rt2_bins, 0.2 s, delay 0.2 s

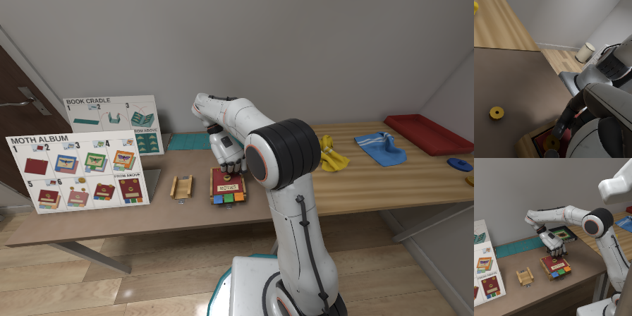R 488 203 57, 2 -1 -100, -73 -68 -1, 7, tips 23 47 154, 25 87 156, 9 62 90, -14 58 81, -31 59 74. Base. Camera 23 163 594, 71 4 -70, 6 -100 0

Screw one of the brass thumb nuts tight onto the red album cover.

0 129 129 128 128 128 93 255 127 123 130 127 131 129 128 128 128 128 127 128 128 128 128 128 128 128
